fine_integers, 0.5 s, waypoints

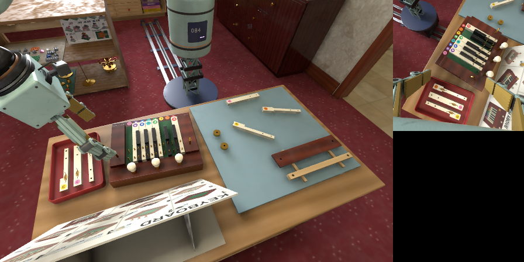R 842 -565 890, -8 30 -95, 95 30 2, 166. Camera 1246 -414 1332, -58 23 -78, 33 94 2
84160,-56475,88963,-17079,-23286,-2851,16635

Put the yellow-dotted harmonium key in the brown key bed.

84758,-41251,89514,-8695,-28080,-988,8687
